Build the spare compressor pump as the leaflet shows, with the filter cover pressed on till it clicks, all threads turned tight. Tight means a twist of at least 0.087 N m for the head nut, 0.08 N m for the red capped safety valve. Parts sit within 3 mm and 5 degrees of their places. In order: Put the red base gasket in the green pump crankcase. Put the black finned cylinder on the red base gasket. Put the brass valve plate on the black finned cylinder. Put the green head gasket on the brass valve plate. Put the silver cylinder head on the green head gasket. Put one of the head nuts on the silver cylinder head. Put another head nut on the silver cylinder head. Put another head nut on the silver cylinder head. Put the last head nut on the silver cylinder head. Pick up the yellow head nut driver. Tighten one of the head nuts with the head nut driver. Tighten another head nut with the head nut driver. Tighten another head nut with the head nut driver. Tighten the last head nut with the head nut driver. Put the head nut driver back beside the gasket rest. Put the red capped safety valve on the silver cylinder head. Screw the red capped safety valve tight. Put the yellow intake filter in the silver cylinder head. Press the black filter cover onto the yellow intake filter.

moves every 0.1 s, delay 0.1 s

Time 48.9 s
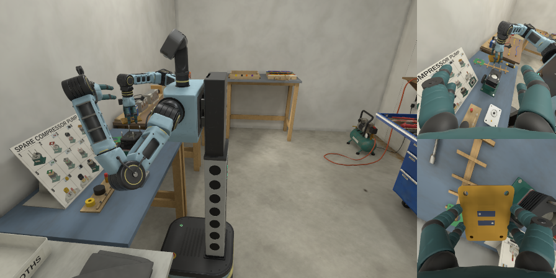C526 R388628579500600501549501413075t518454631i519546631m481546631r481454631e430584645 L390571481478536591594484530112t519566631i519434631m481434631r481566631e434619416

R517478434500467500500e463487458
R517490433500463500500e465489454
R516496436499460500500
R514499447499460500500
R511500459499463500500
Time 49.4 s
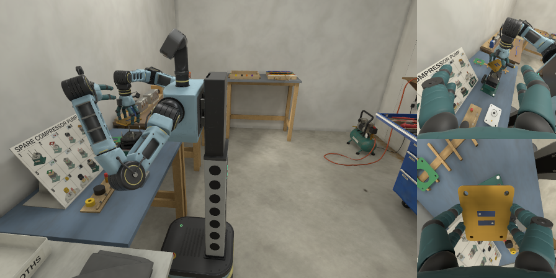C526 R395621551499600501588501453075t518454631i519546631m481546631r481454631e414578626 L390571481478536591594484530112t519566631i519434631m481434631r481566631e434619416

R509500473500470500500
R506500484500477500500
R504501492499486500500
R502502497
R501502500
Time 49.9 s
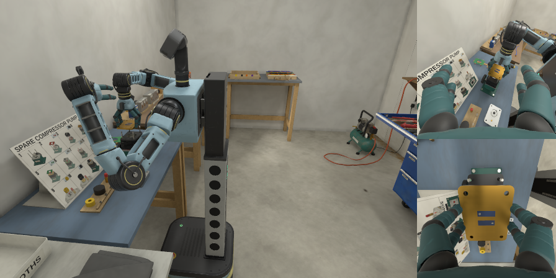C526 R398622541499600501599501489075t518454631i519546631m481546631r481454631e409579615 L390571481478536591594484530112t519566631i519434631m481434631r481566631e434619416

R501502501
R501501501
hold
R501499501
R502499501
hold
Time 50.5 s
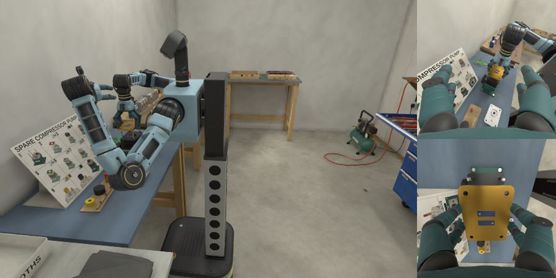C526 R397624540499600501599501490075t518454631i519546631m481546631r481454631e409580615 L390571481478536591594484530112t519566631i519434631m481434631r481566631e434619416

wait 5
R502498502
hold
hold
hold
R501499505
R501500509500501500500
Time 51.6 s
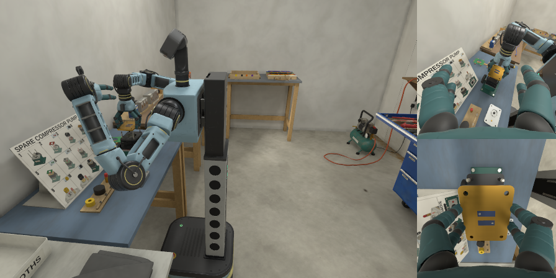C526 R398624541499600500599501490075t518454631i519546631m481546631r481454631e409580615 L390571481478536591594484530112t519566631i519434631m481434631r481566631e434619416

R501501512
R502502512500501499500
R502502509
R501503505
R501504502e501499502
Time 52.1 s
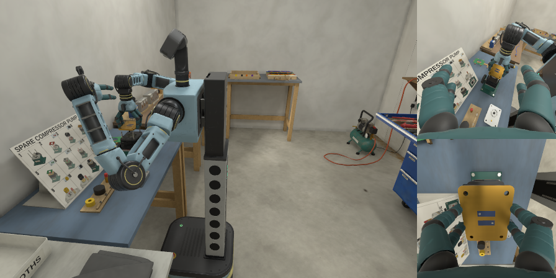C526 R398625545500600500599500489075t518454631i519546631m481546631r481454631e410582619 L390571481478536591594484530112t519566631i519434631m481434631r481566631e434619416

R501505500
R501504500
R501504501
R501504501
R502504501
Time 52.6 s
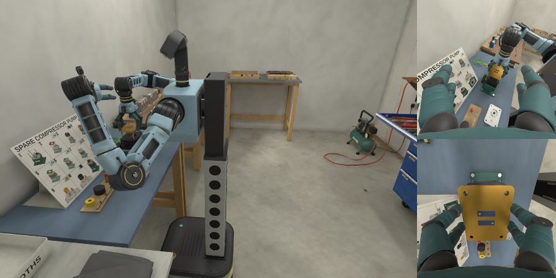C526 R398628545500600501599500489075t518454631i519546631m481546631r481454631e410582619 L390571481478536591594484530112t519566631i519434631m481434631r481566631e434619416

R502504501
R502504501
R501504501
R501503501
R501502501
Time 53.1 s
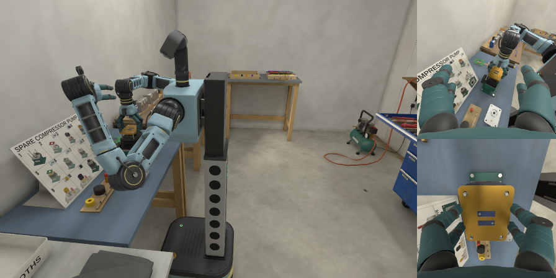C526 R398631545500600501599500489075t518454631i519546631m481546631r481454631e410584620 L390571481478536591594484530112t519566631i519434631m481434631r481566631e434619416

hold
hold
hold
R501506501
R501514501
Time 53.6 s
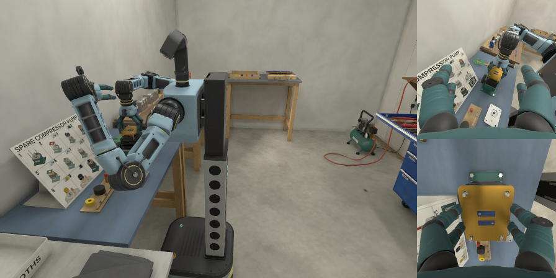C526 R398632545500600501599500489075t518454631i519546631m481546631r481454631e410584620 L390571481478536591594484530112t519566631i519434631m481434631r481566631e434619416

R501516501
R501512501
hold
hold
hold
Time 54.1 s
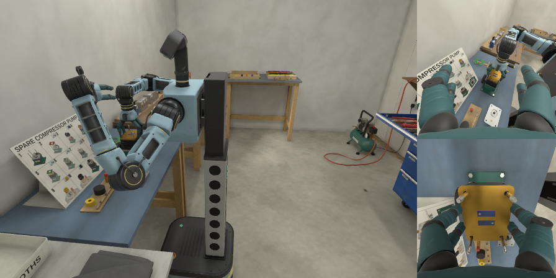C526 R398638545500600501599500489075t518454631i519546631m481546631r481454631e410587620 L390571481478536591594484530112t519566631i519434631m481434631r481566631e434619416

R502500501t500517499i500472497m500473497r500527497
Rt500506500i500490500m500491500r500509500
Rt500499500i500501500m500501500r500499500
Rt500497500i500503500m500503500r500497500
Rt500495500i500505500m500505500r500496500
R501499501t500492500i500509500m500509500r500492500
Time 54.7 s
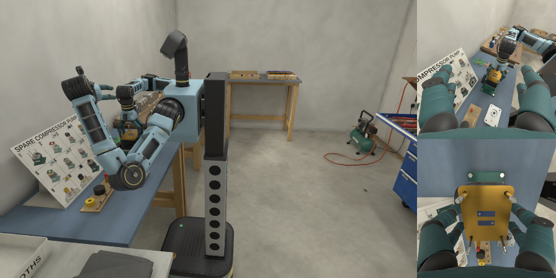C526 R398638545500600501599500489081t518451631i519548631m481548631r481451631e410587620 L390571481478536591594484530112t519566631i519434631m481434631r481566631e434619416

Rt500494500i500507500m500507500r500494500
Rt500497500i500504500m500504500
Rr500499500
R501499500
R501498500
R501494501
R501491501
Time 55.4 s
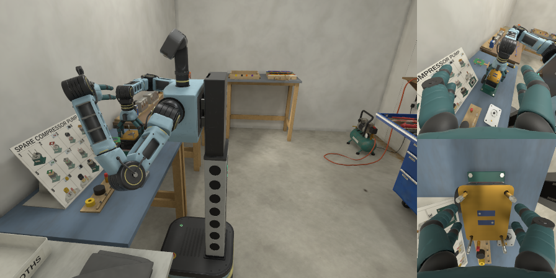C526 R398638545500600501599500489094t518444631i519555631m481555631r481445631e410587620 L390571481478536591594484530112t519566631i519434631m481434631r481566631e434619416

R501488501
R501486501
R501482501499501501500
R500476503499503503500
R498470506496510507500
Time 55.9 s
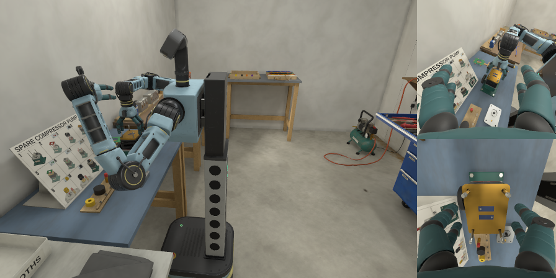C526 R398632545500600500599500488094t518444631i519555631m481555631r481445631e410585620 L390571481478536591594484530112t519566631i519434631m481434631r481566631e434619416

R496467510493517512500e512483518
R492470514489524515500e518485527
R488474519487528517500
R479480529486532516500
R470484539486534514500
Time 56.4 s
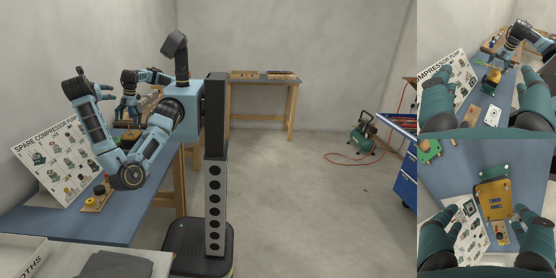C526 R394619549481598491591514461094t518444631i519555631m481555631r481445631e416579629 L390571481478536591594484530112t519566631i519434631m481434631r481566631e434619416

R461490548489534510500
R456496553492532505500
R454507555495530500500
R454518554496528496500
R457532550497525492500
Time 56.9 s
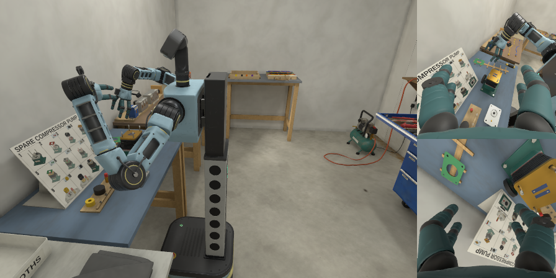C526 R376615570463592490558515420094t518444631i519555631m481555631r481445631e428582643 L390571481478536591594484530112t519566631i519434631m481434631r481566631e434619416

R461543546497523489500e499515501
R465552541498520487500e493514495
R468557537499518485500
R471559533500517484500
R474557530500516485500
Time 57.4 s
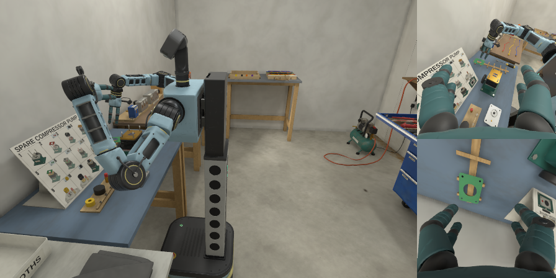C526 R358634590477597497528503404094t518444631i519555631m481555631r481445631e427588643 L390571481478536591594484530112t519566631i519434631m481434631r481566631e434619416

R478551526500513487500
R482544522501511489500
R487535515501508492500
R492526509501505495500
R497517504
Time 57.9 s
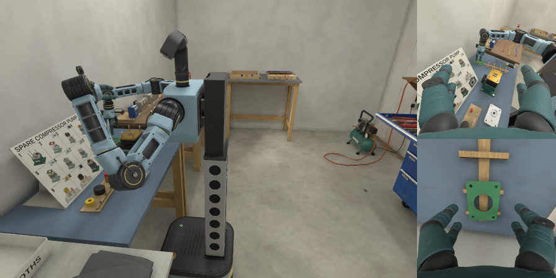C526 R349656601497600499507500400094t518444631i519555631m481555631r481445631e419596634 L390571481478536590594484530112t519566631i519434631m481434631r481566631e434619416

R500510501
R501506500
R501504500
R501503500
hold
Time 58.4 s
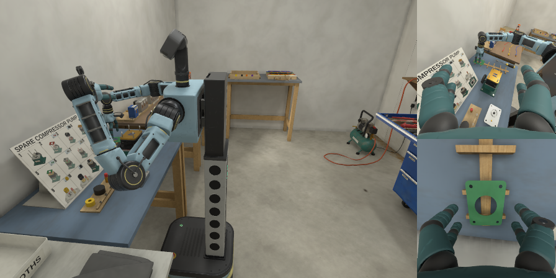C526 R347661602499600500506500400094t518444631i519555631m481555631r481445631e418599632 L390571481478536591594484530112t519566631i519434631m481434631r481566631e434619416

hold
R501500500
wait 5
R501500500
hold
hold
R502507501500501500500
R504515502
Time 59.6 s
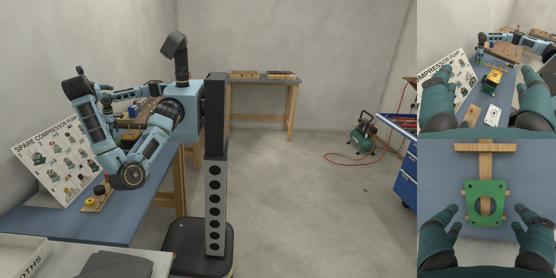C526 R347662602499600500506500400094t518444631i519555631m481555631r481445631e418599632 L390571481478536591594484530112t519566631i519434631m481434631r481566631e434619416

R504520502500501499500
R504521502e499505497
R502517501
R502512500
hold
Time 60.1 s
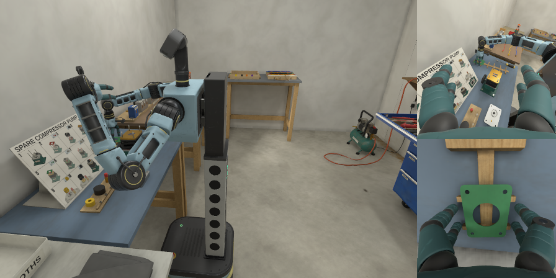C526 R348671603500600500505500400094t518444631i519555631m481555631r481445631e418601631 L390571481478536591594484530112t519566631i519434631m481434631r481566631e434619416

R501502501
R501500501
hold
hold
Rt500512500i500488500m500489500r500512500
hold
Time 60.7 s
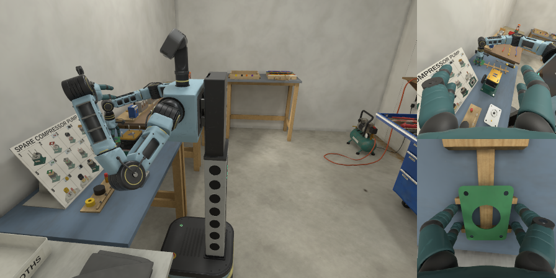C526 R348672603500600500505500400094t518445631i519555631m481555631r481445631e418602631 L390571481478536591594484530112t519566631i519434631m481434631r481566631e434619416

Rt500501500i500499500m500499500r500501500
Rt500504500i500491500m500492500r500508500
Rt500510500i500483500m500483500r500516500
Rt500514500i500478499m500478499r500522499
R501497500
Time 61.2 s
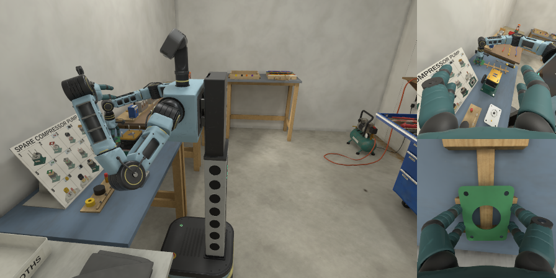C526 R348672603500600500505500400077t518454631i519546631m481546631r481453631e418602631 L390571481478536591594484530112t519566631i519434631m481434631r481566631e434619416

R501494500
R501489500
R501484501
R502485501
R502490500
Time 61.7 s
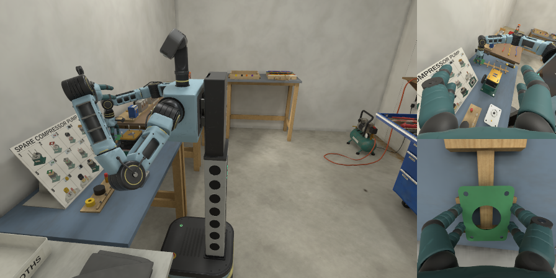C526 R348668603500600500505500400076t518454631i519546631m481546631r481454631e418601632 L390571481478536591594484530112t519566631i519434631m481434631r481566631e434619416

R501496500
hold
hold
hold
R505491496500498500500
R509482491500495500500
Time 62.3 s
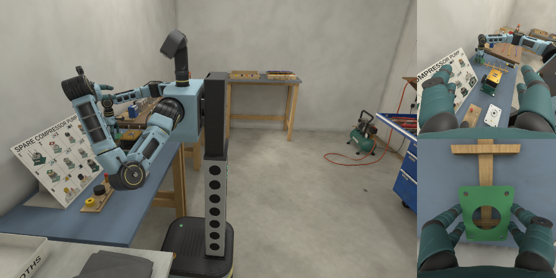C526 R348666603500600500505500400076t518454631i519546631m481546631r481454631e418600632 L390571481478536591594484530112t519566631i519434631m481434631r481566631e434619416

R514471485500491500500
R517464480500488500500
R521456475500485500500
R524450472500484500500
R526445469500482500500e499478502
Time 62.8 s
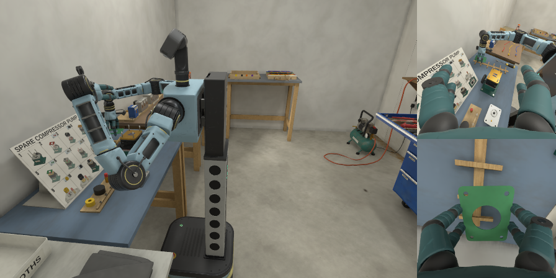C526 R354654596500600500519500402076t518454631i519546631m481546631r481454631e420595635 L390571481478536591594484530112t519566631i519434631m481434631r481566631e434619416

R528444466500481499500e498477498
R531447462500479499500e496476494
R534453459500477499500e493480490
R538463454500475499500
R540471450500474499500
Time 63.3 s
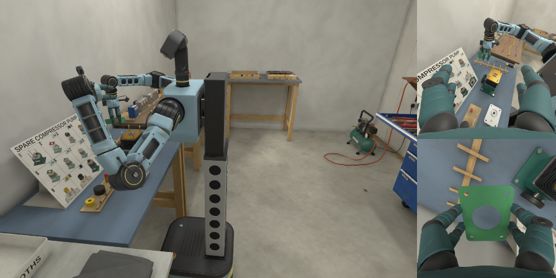C526 R367630580499600501547501412076t518454631i519546631m481546631r481454631e419586634 L390572481478536591594484530112t519566631i519434631m481434631r481566631e434619416

R543483447500472499500
R544491446500471499500
R544497446500468499500
R541500449499465499500e484496471
R536502457499464499500
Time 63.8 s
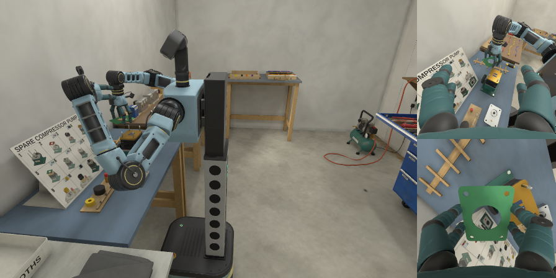C526 R383622559499600502577502436076t518454631i519546631m481546631r481454631e413582625 L390571481478536591594484530112t519566631i519434631m481434631r481566631e434619416

R529502466499465499500
R521502476500471500500
R514501484500478500500
R508503492500487500500
R504504497
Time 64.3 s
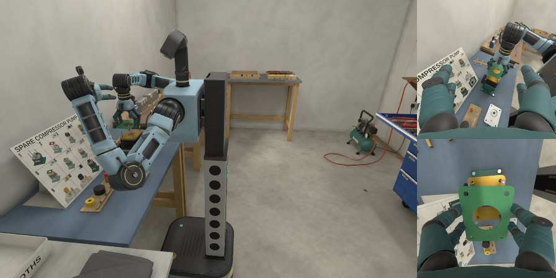C526 R397623542499600502599501484076t518454631i519546631m481546631r481454631e409582615 L390571481478536591594484530112t519566631i519434631m481434631r481566631e434619416

R502504500
R501503501
R501502501
R501502501
hold
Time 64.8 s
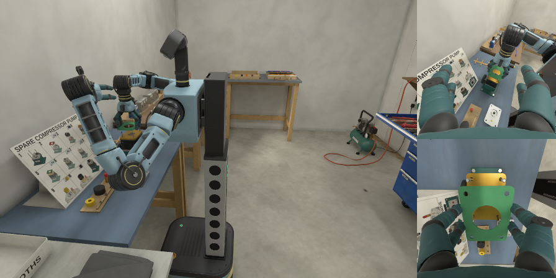C526 R397625541499600501599501489076t518454631i519546631m481546631r481454631e408583615 L390571481478536591594484530112t519566631i519434631m481434631r481566631e434619416

hold
hold
R501501505499500500500
R501503509
R502504512499501499500
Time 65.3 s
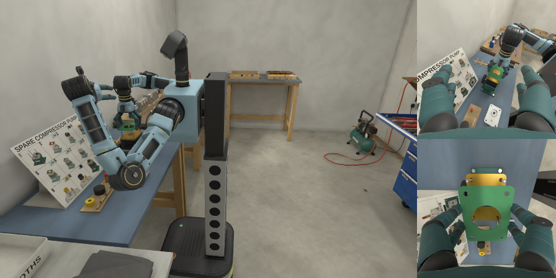C526 R397626541499600501599501489076t518454631i519546631m481546631r481454631e408583615 L390571481478536591594484530112t519566631i519434631m481434631r481566631e434619416

R502504512
R501504509
R501505505
R501505502
R501505501
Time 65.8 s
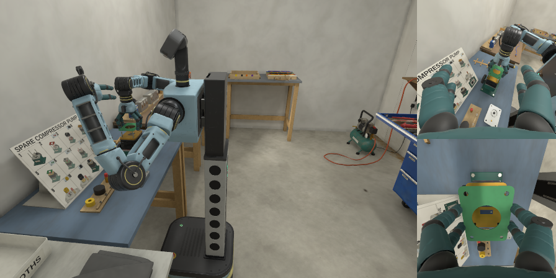C526 R398628545500600500599500489076t518454631i519546631m481546631r481454631e410585619 L390571481478536591594484530112t519566631i519434631m481434631r481566631e434619416

R501506501
R501506501
R501506501
R501505500
R501506500
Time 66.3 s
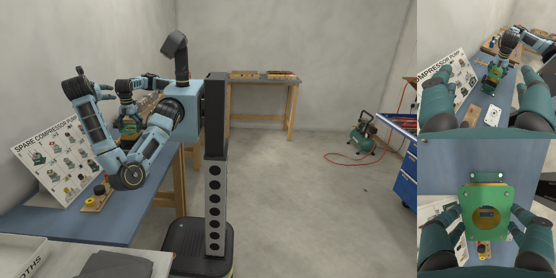C526 R397630545500600500599500489076t518454631i519546631m481546631r481454631e410586620 L390571481478536591594484530112t519566631i519434631m481434631r481566631e434619416

R501506501
R502506501
R502505501
hold
hold
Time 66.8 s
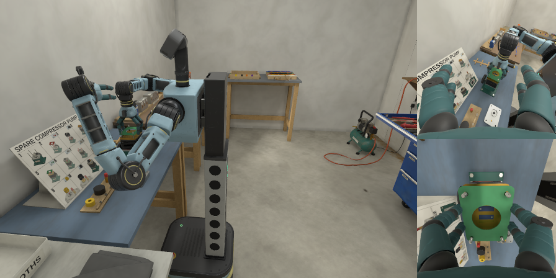C526 R398633545500600500599500488076t518454631i519546631m481546631r481454631e410587620 L390571481478536591594484530112t519566631i519434631m481434631r481566631e434619416

hold
R501505501t500510500i500483500m500483500r500517500
R501511501t500507500i500487500m500488500r500513500
R501512501t500505500i500490500m500491500r500510500
R501509501t500504501i500493501m500493501r500507501
R501505501t500503501i500494501m500495501r500506501
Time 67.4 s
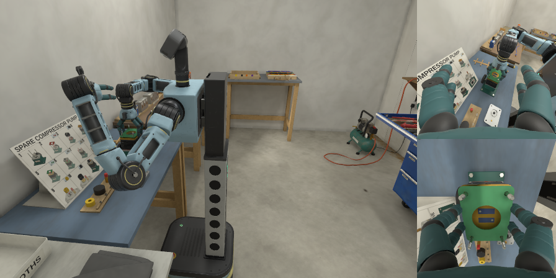C526 R398636545500600500599500488076t518454631i519546631m481546631r481454631e410589620 L390571481478536591594484530112t519566631i519434631m481434631r481566631e434619416

Ri500495501m500496501r500505501
Rt500502500i500496500m500496500r500505500
Ri500496500m500496500r500504500
Ri500496500m500497500
Rt500501500i500497500m500498500r500503500
Ri500499500m500499500r500501500
Rt500499500i500501500m500501500r500499500
Rt500497500i500503500m500503500r500497500
Rt500495500i500505500m500505500r500495500
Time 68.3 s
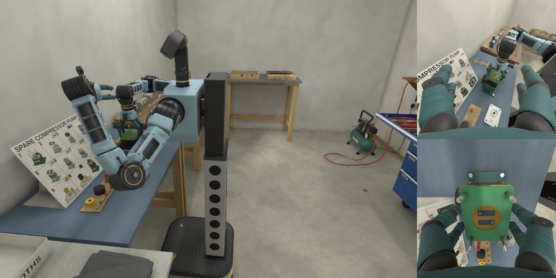C526 R397638545500600500599500488081t518452631i519549631m481549631r481452631e410590620 L390571481478536591594484530112t519566631i519434631m481434631r481566631e434619416

Rt500494500i500506500m500506500r500494500
hold
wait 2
R501499501
R501498501
R501494501
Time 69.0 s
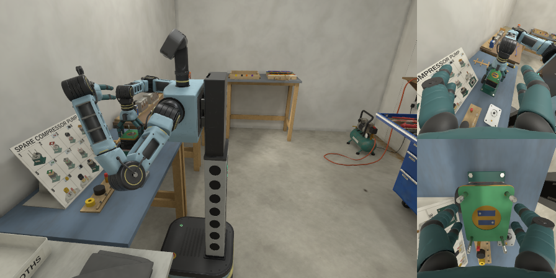C526 R397638545500600500599500489093t518445631i519555631m481554631r481446631e410590620 L390571481478536591594484530112t519566631i519434631m481434631r481566631e434619416

R501491501
R501488501
R502487501
R501481502500500501500e501487501
R500475505500500502500
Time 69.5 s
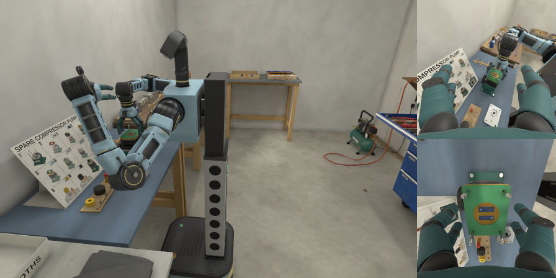C526 R398633545500600500599500489093t518445631i519555631m481555631r481446631e410588620 L390571481478536591594484530112t519566631i519434631m481434631r481566631e434619416

R497468514499500505500
R495464524498500508500
R491462536497500512500
R489462543497500514500
R487462547498500513500
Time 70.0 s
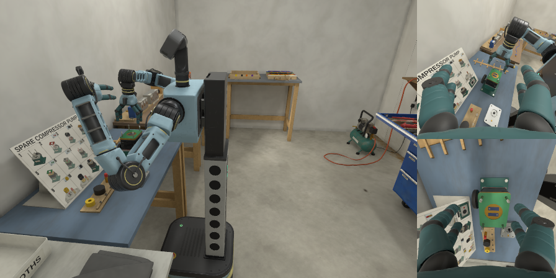C526 R395620552491600498599509488093t518445631i519555631m481555631r481446631e415581627 L390571481478536591594484530112t519566631i519434631m481434631r481566631e434619416

R487463548499500512500
R488465545500500512500
R490469540499500513500
R492477531499500513500
R495484521499501511500
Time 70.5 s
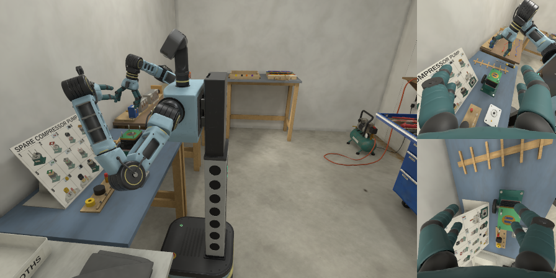C526 R388603574469595494594530488093t518445631i519555631m481555631r481445631e428579642 L390571481478536591594484530112t519566631i519434631m481434631r481566631e434619416

R498492511
R500496505500500503500
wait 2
R501500500
R501499500
R501496500e501493500 L501496501e500497500
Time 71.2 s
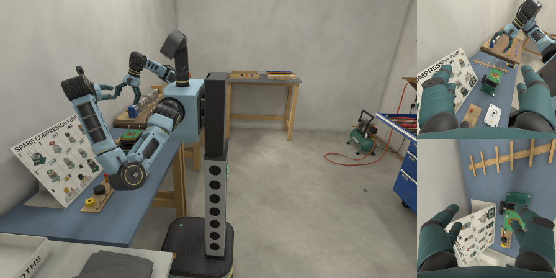C526 R387599578461592494592538488093t518445631i519555631m481555631r481445631e434579647 L390571481478536591594484530112t519566631i519434631m481434631r481566631e434619416

R501491500e501488500 L501491501e500491500
R501484501e501482500 L502484500e500484500
R502477501e499479499 L502477500e500478499
R502471501e498475499 L502471500e499471498
R501470500e498474499 L501470501e499470498
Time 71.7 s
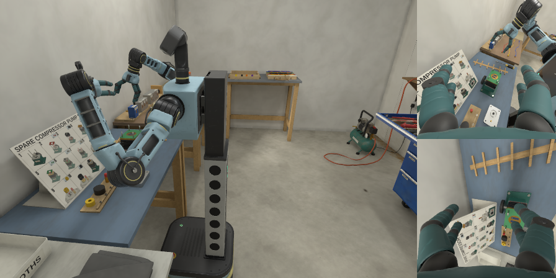C526 R387594578461592494592538488093t518445631i519555631m481555631r481445631e434573647 L390566481478536591594484530112t519566631i519434631m481434631r481566631e434614416

R501473500e499474499 L501472501e499473499
R501475501e499475499 L501475501e500475500
R501475501e500475500 L501475500e500476500
R501476501e500476500 L501476500e500477501
R501474500e499475500 L502474501e500475500
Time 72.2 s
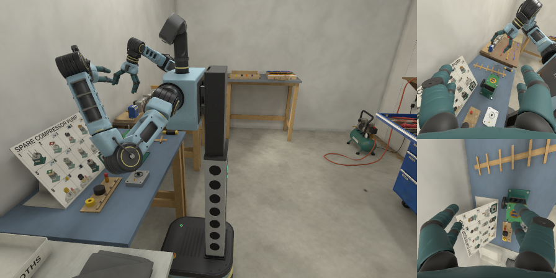C526 R387582578461592494592538488093t518445631i519555631m481555631r481445631e434562646 L390554481478536591594484530112t519566631i519434631m481434631r481566631e434602415

R501474500e499474500 L502474501e500474500
R501474500e500474500 L502474501e500474500
R502476501e500475500 L501475500e500476500
R502475501e500476500 L501475500e500475500
R502474501e499475500 L501474501e500474500
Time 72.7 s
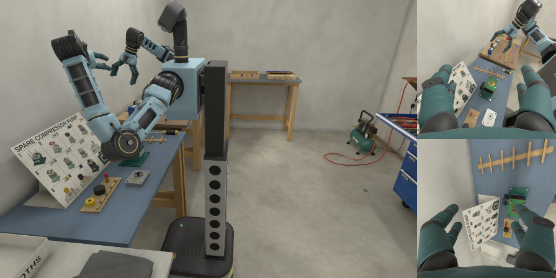C526 R387571578461592494592538488093t518445631i519555631m481555631r481445631e434550646 L390543481478536591594484530112t519566631i519434631m481434631r481566631e434590416

R501474501e499474500 L502474501e500474500
R501475500e500474500 L502475501e500475501
R501479500e500476501 L502479500e501479502
R501485501e501482501 L501485500e501485502
R502492501 L501492501
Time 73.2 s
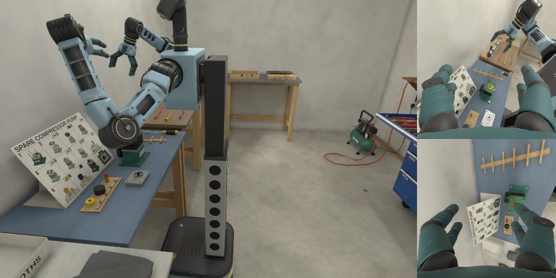C526 R387559578461592494592538488093t518445631i519555631m481555631r481445631e434539646 L390532481478536591594484530112t519566631i519434631m481434631r481566631e434579416

hold
hold
R501499500
hold
L502499500
hold
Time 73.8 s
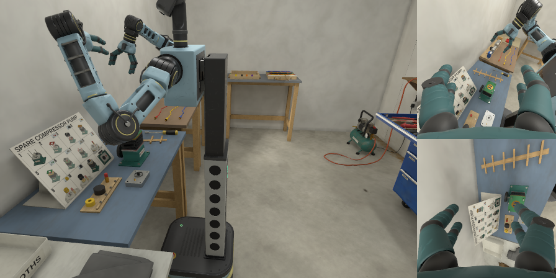C526 R387558578461592494592538488093t518445631i519555631m481555631r481445631e434536647 L390530481478536591594484530112t519566631i519434631m481434631r481566631e434577416

L500501501500499498500
L495506505500497493500e498500501
L487513509499493486500e496500502
L480522514499489479500e494500503
L473533518498485472500e494501504
L469544523497480466500e492502505
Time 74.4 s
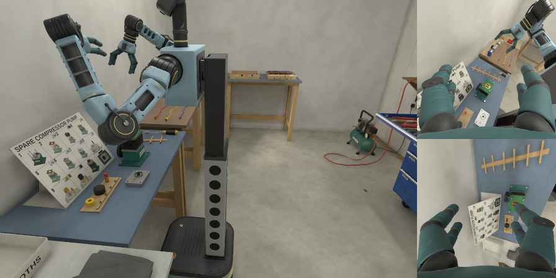C526 R387558578461592494592538488093t518445631i519555631m481555631r481445631e434536647 L385534483477540589588470536112t519566631i519434631m481434631r481566631e433578417

L467554527496475460500e491501505
L468564530494470457500e489502506
L471573531493466456500e489502507
L476582531492462457500e489503508
L482588529491458459500e490503508
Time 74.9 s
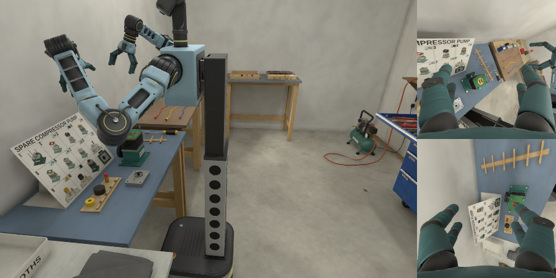C526 R387558578461592494592538488093t518445631i519555631m481555631r481445631e434536647 L370560495476560576537433565112t519566631i519434631m481434631r481566631e429579419

L490591527489456463500e489503508
L499592524489455468500e490503508
L508591520489455473500e491503508
L515587515490456479500e492503507
L520580511491458484500e492503507
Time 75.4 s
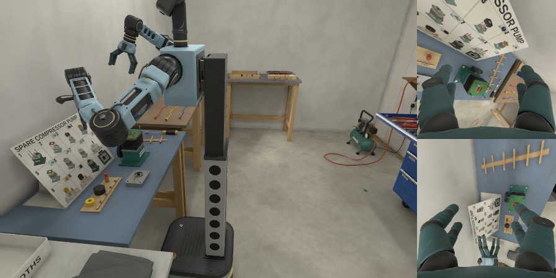C526 R387558578461592494592538487093t518445631i519555631m481555631r481445631e434536647 L366601506476584549452446569112t519566631i519434631m481434631r481566631e424580423

L525573507493462489500e494503506
L527565504495466493500e494502506
L529556501497470496500e495501505
L528547500498475498500e496501504
L526538499500479498500e497501504
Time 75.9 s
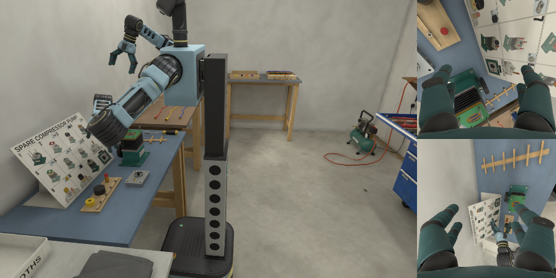C526 R387558578461592494592538488093t518445631i519555631m481555631r481445631e434536647 L374632509471592526415463537112t519566631i519434631m481434631r481566631e422581425

L522530498501484499500e497501503
L518522498501488499500e498501502
L513513498501492500500e498500501
L507506499
hold
